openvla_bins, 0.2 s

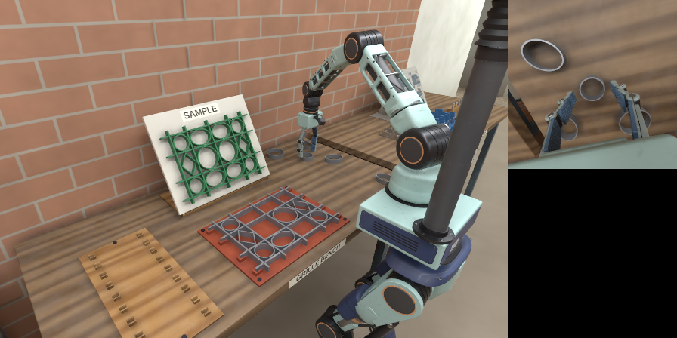R 243 -85 1434, 0 88 48, -74 32 -58, 80. Base. Camera 650, 0 -88 -48

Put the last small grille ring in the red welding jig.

128 133 130 128 128 128 147 128 128 128
